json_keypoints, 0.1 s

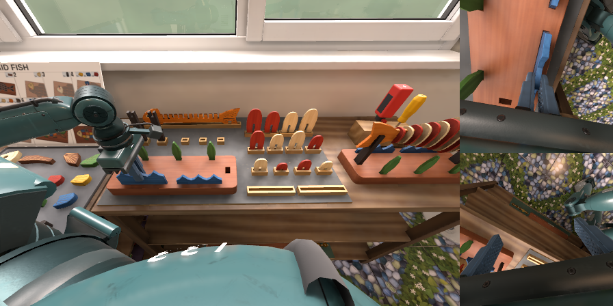R 312 -380 985, 1 0 -100, -94 35 -1, 110. L 273 368 804, 1 -1 -100, -92 -39 0, 7. Base. Head 22 45. Camera 105 31 1173, 65 27 -71, 38 -93 0
{"right": {"points": [311.5, -380.0, 1105.1, 373.2, -402.8, 985.5, 251.4, -357.6, 984.7]}, "left": {"points": [271.9, 369.2, 923.9, 260.2, 363.1, 803.8, 285.2, 373.7, 803.9]}, "base": [0.0, 0.0, 0.000], "head": [0.389, 0.784]}

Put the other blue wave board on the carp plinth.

{"right": {"points": [311.3, -380.2, 1105.0, 373.0, -403.0, 985.4, 251.1, -357.8, 984.6]}, "left": {"points": [272.0, 369.2, 919.9, 263.4, 364.4, 799.9, 282.0, 372.3, 799.9]}, "base": [-0.2, 0.0, 0.000]}
